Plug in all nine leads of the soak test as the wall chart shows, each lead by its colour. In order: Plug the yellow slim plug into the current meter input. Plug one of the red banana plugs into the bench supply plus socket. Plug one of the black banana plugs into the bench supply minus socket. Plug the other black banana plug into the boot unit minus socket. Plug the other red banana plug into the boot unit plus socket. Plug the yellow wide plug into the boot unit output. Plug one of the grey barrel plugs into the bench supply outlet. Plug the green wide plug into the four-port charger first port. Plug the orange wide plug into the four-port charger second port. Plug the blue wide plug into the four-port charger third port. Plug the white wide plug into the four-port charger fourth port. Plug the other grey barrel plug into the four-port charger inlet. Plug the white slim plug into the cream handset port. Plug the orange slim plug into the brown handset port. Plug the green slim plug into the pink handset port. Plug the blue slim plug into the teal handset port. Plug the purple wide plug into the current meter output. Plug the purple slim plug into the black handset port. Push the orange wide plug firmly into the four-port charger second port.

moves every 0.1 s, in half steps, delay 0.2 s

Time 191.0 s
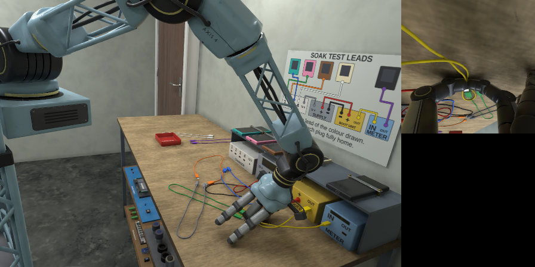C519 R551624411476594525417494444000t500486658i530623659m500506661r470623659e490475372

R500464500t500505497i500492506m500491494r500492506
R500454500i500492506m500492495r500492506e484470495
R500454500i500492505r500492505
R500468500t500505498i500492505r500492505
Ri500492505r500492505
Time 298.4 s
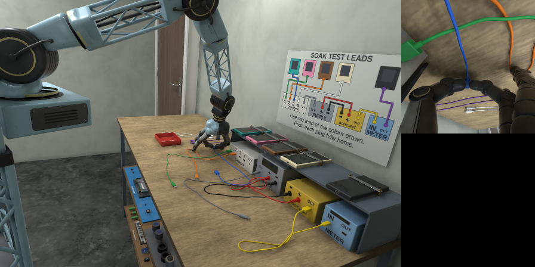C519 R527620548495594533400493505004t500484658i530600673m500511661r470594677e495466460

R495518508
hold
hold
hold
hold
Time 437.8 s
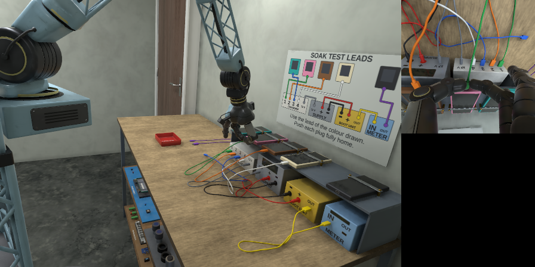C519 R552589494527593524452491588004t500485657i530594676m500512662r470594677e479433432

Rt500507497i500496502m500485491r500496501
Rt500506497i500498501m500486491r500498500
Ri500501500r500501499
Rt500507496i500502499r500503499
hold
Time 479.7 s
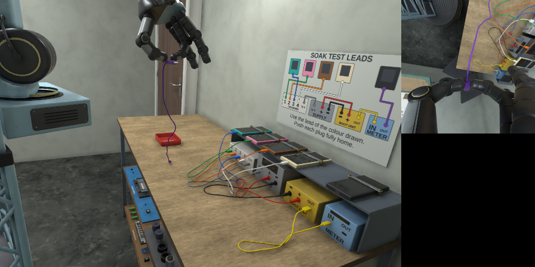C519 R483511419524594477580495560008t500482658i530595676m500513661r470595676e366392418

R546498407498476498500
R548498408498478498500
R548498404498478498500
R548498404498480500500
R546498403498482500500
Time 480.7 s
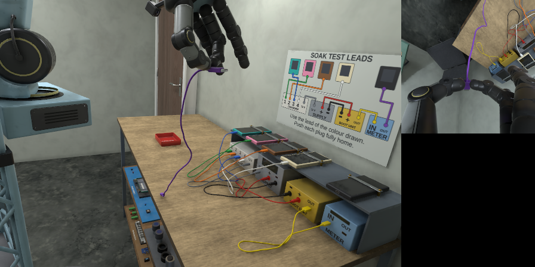C519 R507510371532594488550494586008t500482658i530595676m500513661r470595676e393390422

R507500485498498500500
hold
hold
R500500500
hold
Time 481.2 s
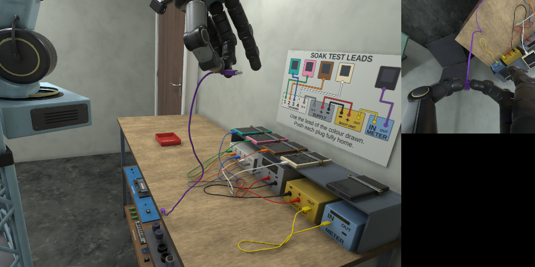C519 R511510363532594488547495588008t500482658i530595676m500513661r470595676e402391425

hold
hold
hold
hold
hold
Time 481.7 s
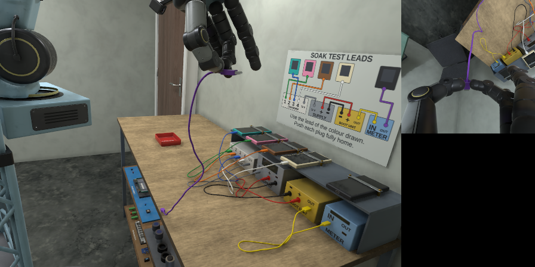C519 R511510363532594488547495588008t500482658i530595676m500513661r470595676e402391425

hold
R512514501
R528532504
R548554506
R559568509e595522514
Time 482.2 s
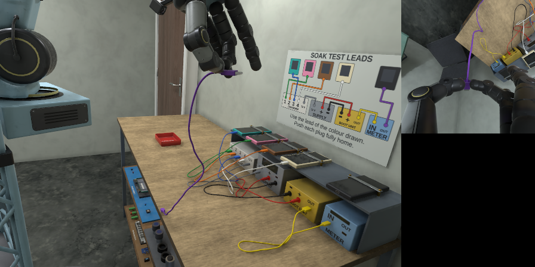C519 R512512363532594488547495588008t500482658i530595676m500513661r470595676e407392427

R566576507500496500500
R568578507500490498500
R569580510500482498500
R569580510500476498500
R569578510500472498500
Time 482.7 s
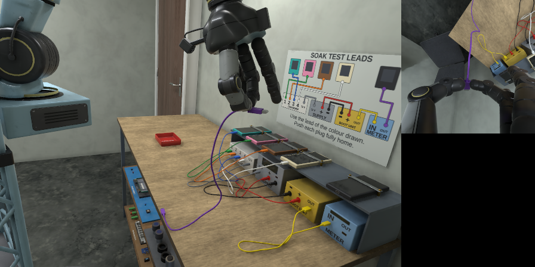C519 R527529365532594489545495589008t500482658i530595676m500513661r470595676e428398429

R567580510500470498500
R565580511500466498500
R565582513500464498500e574550452
R565582515500462498500
R565582517500460498500
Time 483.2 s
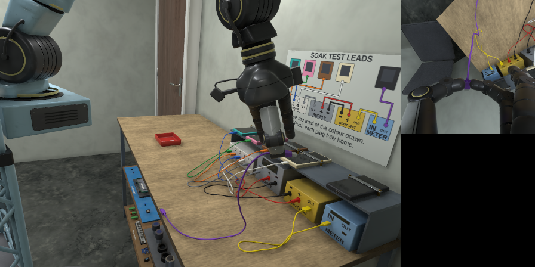C519 R544550368533594497521495598008t500482658i530595676m500513661r470595676e450409420

R563582517500460498500
R561584517500460498500
R561586521500462498500
R561586521500464498500e548572428
R559586521500466498500e539574415
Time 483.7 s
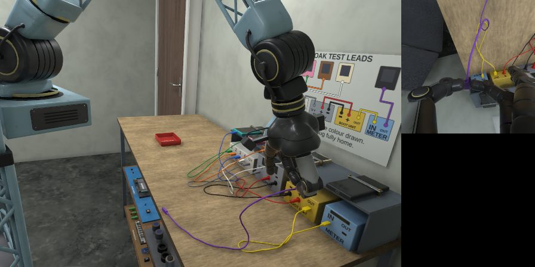C519 R562575373531594510483495598008t500482658i530595676m500513661r470595676e472428405

R559584519500470498500e537580413
R560582521500474498500e537584421
R562582523500478498500e541590441
R562580523500484496500
R560576523500490496500
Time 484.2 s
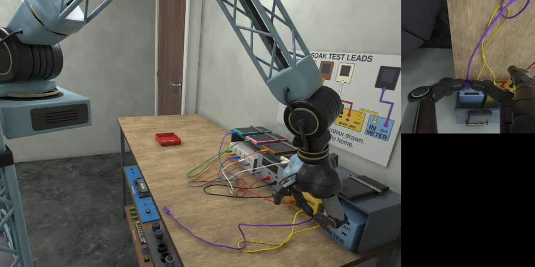C519 R576595378527595517459495591008t500482658i530595676m500513661r470595676e481445389

R558560525
R552542522
R543526520
R531516515
R517506507
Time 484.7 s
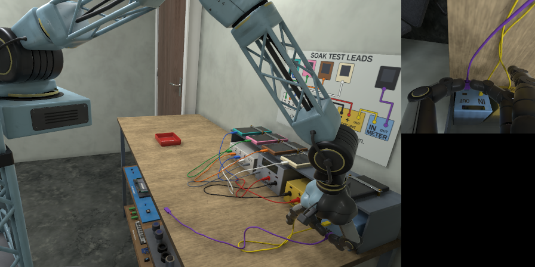C519 R591613384527594520451495587008t500482658i530595676m500513661r470595676e492466387

R508500503
hold
hold
hold
hold
hold
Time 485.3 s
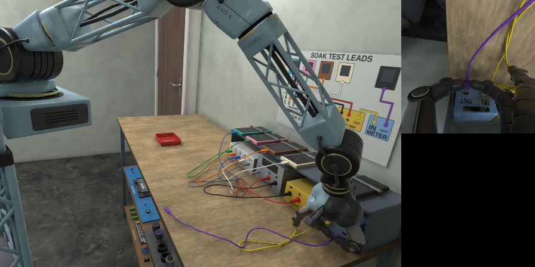C519 R596615386527594520451496587008t500482658i530595676m500513661r470595676e495470389

R498502500498500500500
R496504500
R496504500498498502500
hold
hold
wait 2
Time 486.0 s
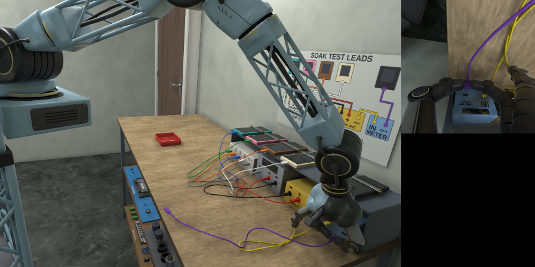C519 R595616386527595519451496587008t500482658i530595676m500513661r470595676e495470390

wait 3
R504496500
R510492503
R512492505
R512492505
R510498503
R510502505
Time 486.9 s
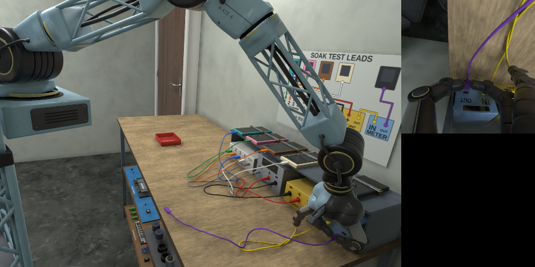C519 R597614387526595519451496587008t500482658i530595676m500513661r470595676e496470391

R510506505
R510504505
R508504505
R507502507
R508502505
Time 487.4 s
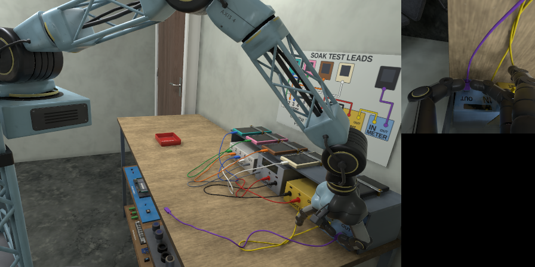C519 R599615387526595519451496587008t500482658i530595676m500513661r470595676e496472392

R506500504
hold
hold
hold
hold
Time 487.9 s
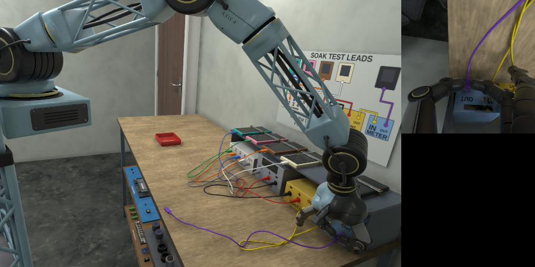C519 R600615387526595519451497587008t500482658i530595676m500513661r470595676e497473392

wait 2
R504498502498500504500
R502496500495500508500
R504496500495502508500
R506496502
R510498505498500502500
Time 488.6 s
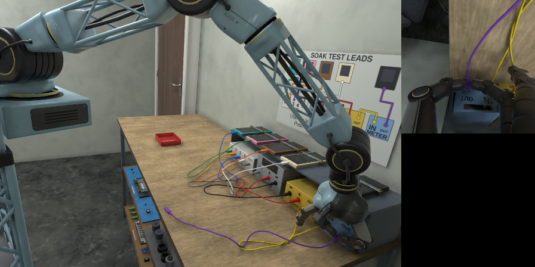C519 R600615388523596517450497587007t500482658i530595676m500513661r470595676e498473394

R512498505
hold
hold
hold
hold
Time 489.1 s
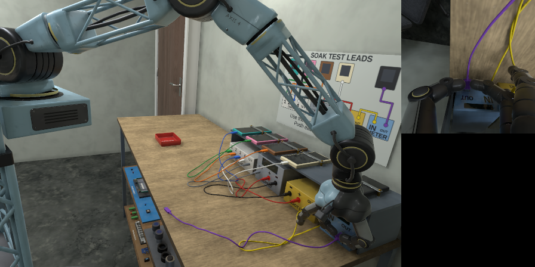C519 R600615388521596516450497586008t500482658i530595676m500513661r470595676e499474397

hold
Rt500512493i500502499m500481488r500502500
R502500502t500507496i500512494m500489493r500510495
R500500502t500500498i500520489m500500497r500520489
R496500502502504500500t500497500i500526483m500505499r500517490
R492502499508504501500t500496500i500516489m500506499r500515490
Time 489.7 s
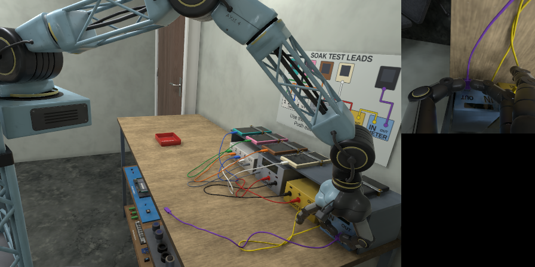C519 R600615388521596516450497586007t500483658i530602673m500513661r470601674e499474396

R486502499516506501500i500510491m500505500r500519487
R486508499520506502500t500498500i500506494m500502500r500520485
R492512497518504501500i500503497r500514488
Rr500506495
R500502500504500500500r500502499
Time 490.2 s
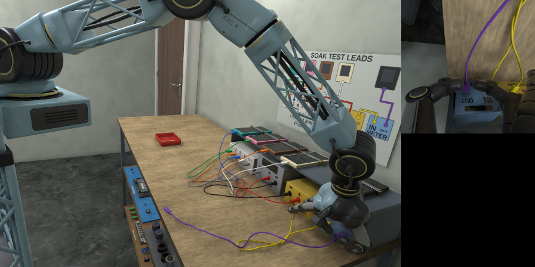C519 R598616387521595524454488588016t500479658i530625657m500519660r470622660e497475390

hold
hold
hold
hold
hold
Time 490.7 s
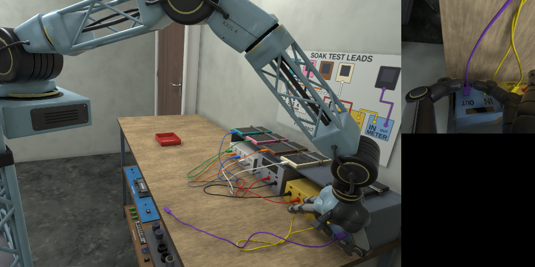C519 R598617387521594527454485587017t500479658i530625656m500519660r470624658e497477387

hold
hold
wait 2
R498502500t500503500m500497500r500501499
R498506500t500505500m500495500
hold
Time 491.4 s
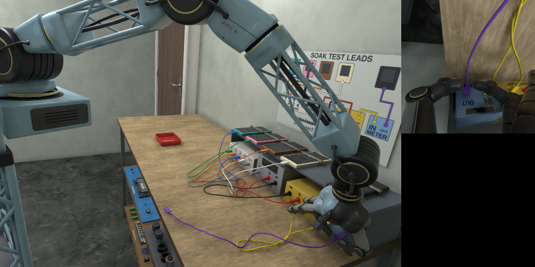C519 R598617387521594527454485587017t500479658i530625656m500519660r470624658e497477387

Rt500504500m500495500
Rt500503500m500495500
R500498502t500503500m500495500
R502496504498500506500t500498500m500495500e508502525
R502492506495500510500t500500499m500499500
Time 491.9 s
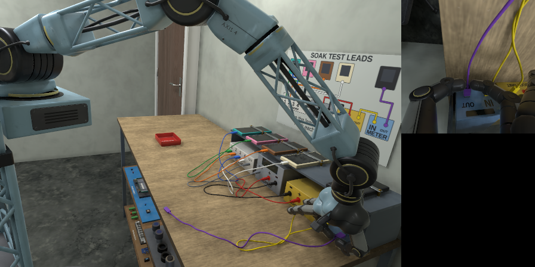C519 R598617387521594527454485587004t500484658i530625656m500512660r470623659e497478387

R503492508495498508500t500503498i500497503m500495497r500500499
R505494506t500507497i500493506m500492495r500496503
R508498505t500508497i500493506m500489494r500493506
R509500507i500492506r500493505
R511498509t500507497i500492506r500495504
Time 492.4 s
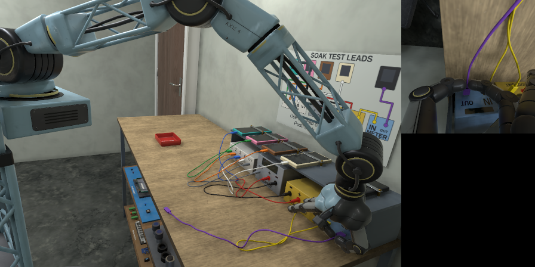C519 R598616387516595525454485588001t500485657i530622659m500509660r470619662e499478392

R511498509i500492506r500496503
R513500511i500492505r500494504
R511500509i500492505r500497502
Ri500492505
Ri500492505r500498501
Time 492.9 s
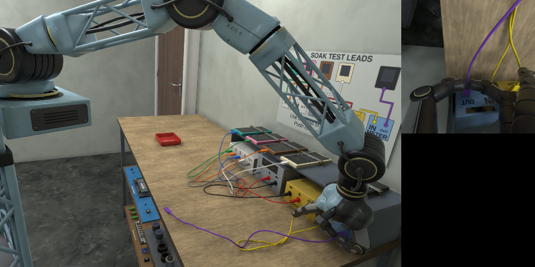C519 R599617388516595525454485588000t500486657i530608669m500509659r470608670e499480392

Ri500492504
hold
Rr500497502
R511498509i500497501r500496502
R513498507
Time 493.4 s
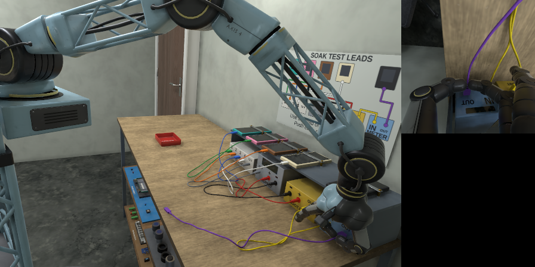C519 R599617388516595525454485588000t500486657i530597675m500509659r470606671e499479392

R515498507
Rr500496502
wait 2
R512498505
R508498503t500502498i500509496m500495496r500504498
R506498500t500496500i500517491m500504499r500511493
R502498500t500492501i500522487m500510500r500521485
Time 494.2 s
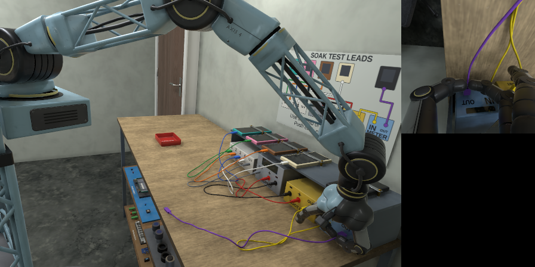C519 R599617388516595525454485587000t500486657i530595676m500509659r470602673e499480392

Rt500492502i500516489m500510501r500519486
R498496500t500494501i500512490m500509501
R490482497t500497500i500505496m500504501
R481462492t500499500i500508493m500500501
R467440491500498500500m500499500
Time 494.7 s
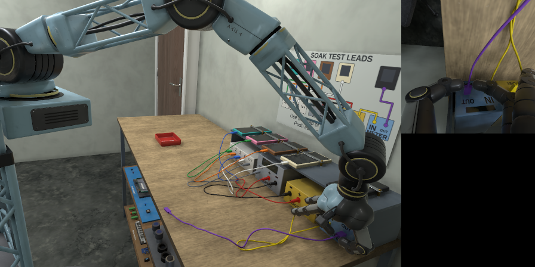C519 R599616388516595525454485587019t500478658i530617663m500521660r470624658e499478392

R452426494500494500500
R442420497500488500500i500504496
R434420501500480500500e454412496
R425428506500474500500e450416494
R417440511500472500500i500504496e444422477
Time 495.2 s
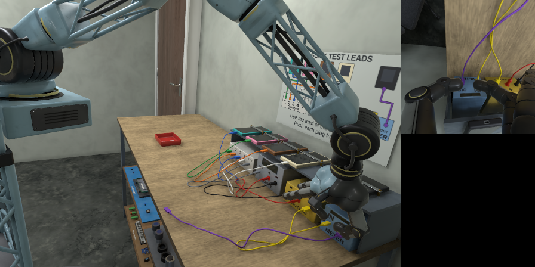C519 R588599386516595526449486585020t500477658i530622659m500521660r470624658e489457389

R406456517500468500500e434434452
R402468522500466498500e429446436
R401482530500462498500e430462428
R401492536500460498500e434476424
R401500538502460498500e438488423
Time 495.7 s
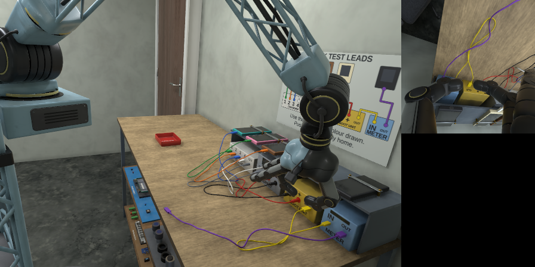C519 R567587389512595528430488570020t500477658i530622660m500521660r470624658e475442381

R401502538502458498500e440496423
R401504538502458498500e445500431
R403504538502458498500e449504438
R403504538504458498500
R401506538504458498500
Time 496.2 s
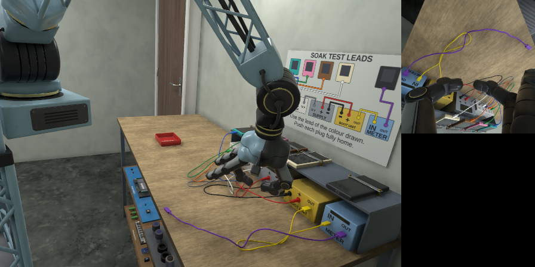C519 R539587400503595531407492537020t500477658i530622660m500521660r470624658e456437360

R401508538504460498500e464498469
R401512536502460500500e467506463
R403522530502464500500e473514462
R406534526504466500500e479524460
R410546521504470500500e487534457
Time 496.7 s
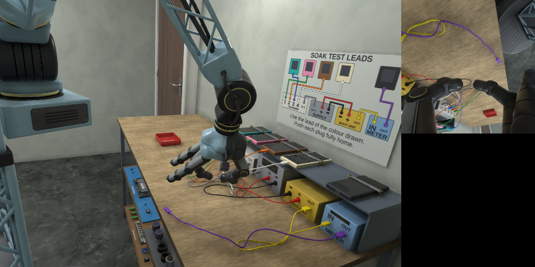C519 R513589409494595532400494500020t500477658i530622660m500521660r470624658e447437352

R417552513502474498500e495538461
R429556508502480500500e504538470
R443554505502484500500e512536479
R460546501502490500500
R472534500500494500500
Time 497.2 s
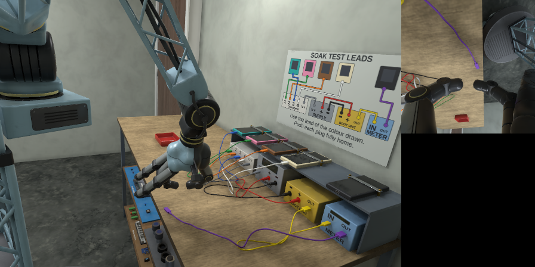C519 R491602413488594532403495477020t500477658i530622660m500521660r470624658e446446343

R484520501
R494508502
hold
hold
hold
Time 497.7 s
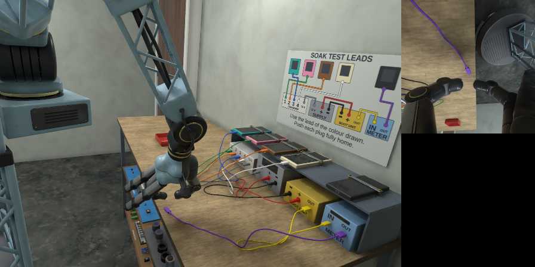C519 R486608413487594532404496473020t500477658i530622660m500521660r470624658e449449343

hold
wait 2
R498514506500494500500
R497528512500488500500
R497538516500482502500e533544495
R497540518500480502500e531552488
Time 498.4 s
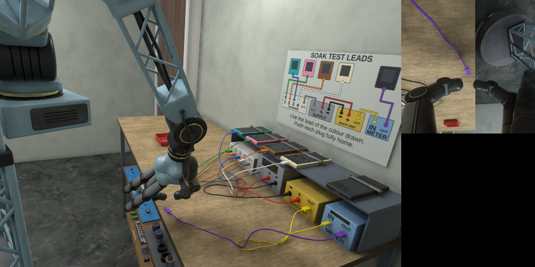C519 R486611414485594531405496469020t500477658i530622660m500521660r470624658e451451343

R495540514500484500500e531548492
R497538510500488500500
R498532506
R498526502
R500518500
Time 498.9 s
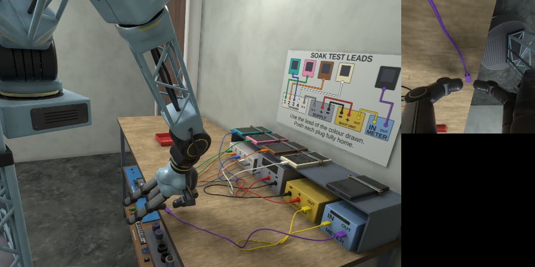C519 R485620417480594529410495457020t500477658i530622660m500521660r470624658e458461341

R500514500
R500510500
hold
hold
hold
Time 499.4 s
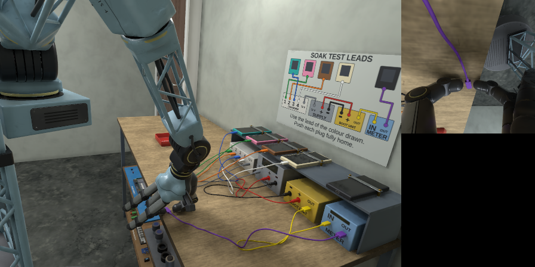C519 R485624417481594529410495457019t500478657i530622660m500521660r470624658e461464342

Rt500499502
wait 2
R498504498500502502500t500502501i500503497m500497500
R496504498500504502500t500504501m500495500
Rm500495500
Rt500503501m500495500
Rt500503501m500495500
Rm500495500
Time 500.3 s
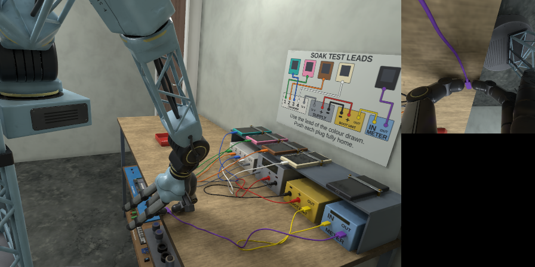C519 R485624417482594529409495458012t500481657i530621661m500516660r470624658e460464342

Rt500500501m500498500
Rt500499500i500503497m500497498r500500499
Rt500501499i500501499m500496497r500498502
Ri500499501r500496503
R498502500t500502500i500498502m500496498r500497503
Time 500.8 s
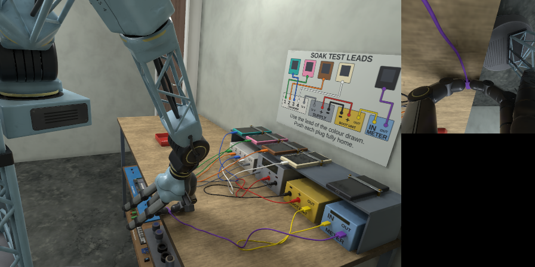C519 R485624417481594529409495458007t500482657i530620661m500513660r470622660e460464342

Ri500498501r500497502
R500498496i500498502r500499501
R503494490i500498502r500498501
R505486486t500503500i500496503m500496499r500497502
R505478486t500503499i500498502r500497502e472496480
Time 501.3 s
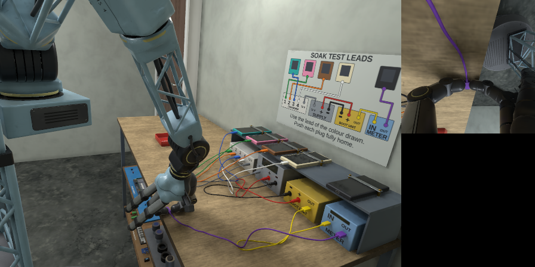C519 R485624417481594529409495458006t500482657i530616664m500512659r470616664e460464342

R505474488t500502499m500498499r500495504e468498475
R503474490t500502499m500497499r500495503e470498477
R502484494r500498501e483498487
Rr500502499e494500496
Rt500503499r500499500
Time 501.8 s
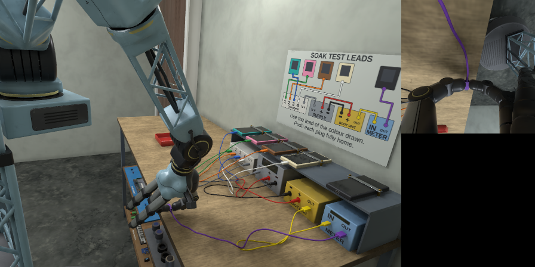C519 R486618413481594529409495458005t500483657i530614666m500511660r470610669e454463337

Rr500499501
R502496500m500496498r500499500
R516486501t500505497i500498501m500493496r500497501e493504491
R532472503t500506497i500496503m500492496r500496502e489504489
R548458504500502500500i500494504m500491496r500492505e489500491
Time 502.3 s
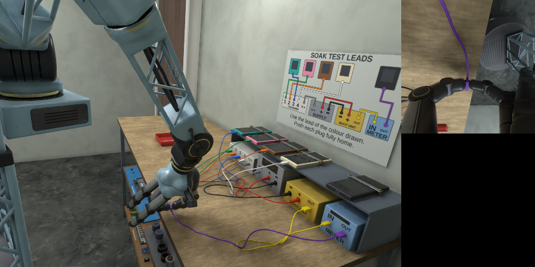C519 R486617413481594529409495458005t500483658i530614666m500511660r470609669e452463336

R558450505500506500500i500494504r500492505e490494495
R568444503500516498500t500506496i500497502m500490495r500492504e492484503
R576440502500528498500t500508495i500496502m500488493r500496502e491474509
R583438497498538500500t500509495m500487492r500497501e493468515
R587442493498546500500t500510494i500497502m500485491r500497501
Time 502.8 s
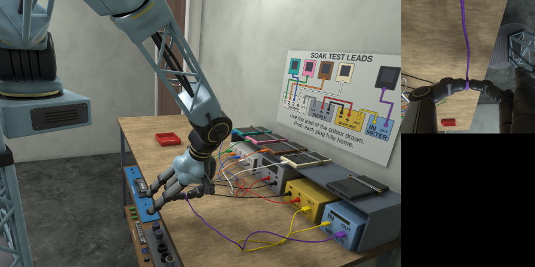C519 R499606414483594530407495463004t500483658i530607670m500511661r470600674e450461336

R589448487498552498500t500511493i500495502m500483490
R588454481498556498500t500512493i500496502m500482489
R586462477498558498500t500513492m500481488
R584468475498558498500i500496502
R583474471498558500500
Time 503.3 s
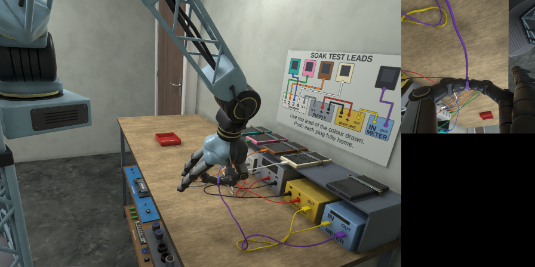C519 R522592411497595532400495505004t500483658i530601674m500511661r470595676e450452341

R583476469498558500500
R585478465496558500500
R589480465496558500500
R593482465496556500500
R597484468498554500500
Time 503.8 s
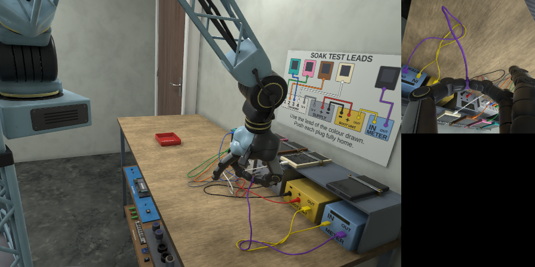C519 R544585404512595528417495555004t500484658i530597676m500511661r470595676e454444351

R599488470498548500500
R598496474496540500500
R594508484496530500500
R585518493498518498500
R570528506498508498500
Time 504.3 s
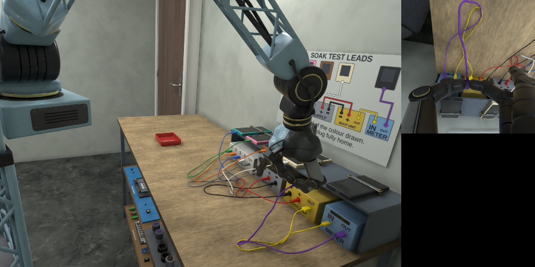C519 R570582395522596519450494587004t500484658i530597676m500511661r470595676e466444364

R555534514
R542528522
R529518516
R513510507t500512493i500498500m500483491r500499500
R506504502t500508495i500498501m500489495r500498501
